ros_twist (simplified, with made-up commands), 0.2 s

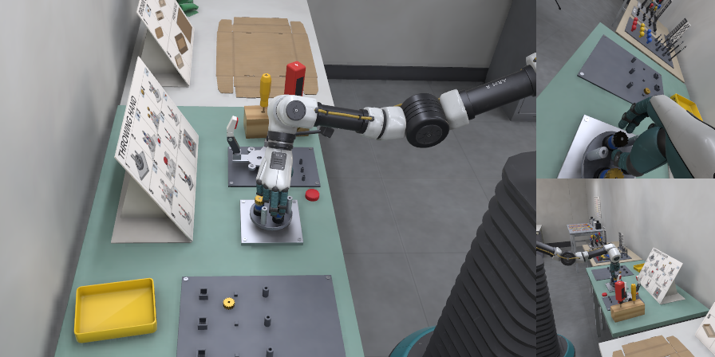R 615 -248 92, 0 0 -100, 38 93 0, 32, tips 15 23 125, 24 70 125, 7 71 125, -10 40 66, -21 39 60. Base. Camera 916 667 1013, -21 -72 -66, -97 23 6

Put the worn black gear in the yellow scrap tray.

twist: {linear: {x: 0.000, y: 0.000, z: 0.000}, angular: {x: 0.00, y: 0.00, z: 0.00}}
gripper: {position: 0.019}
thumb: {thumb_x: -0.003, thumb_y: 0.056, thumb_z: 0.002}
index: {index_x: 0.000, index_y: -0.061, index_z: 0.000}
middle: {middle_x: 0.000, middle_y: -0.061, middle_z: 0.000}
ring: {ring_x: 0.000, ring_y: 0.000, ring_z: 0.000}
little: {little_x: 0.000, little_y: 0.000, little_z: 0.000}
cmd_vel: {linear: {x: 0.000, y: 0.000}, angular: {z: 0.00}}
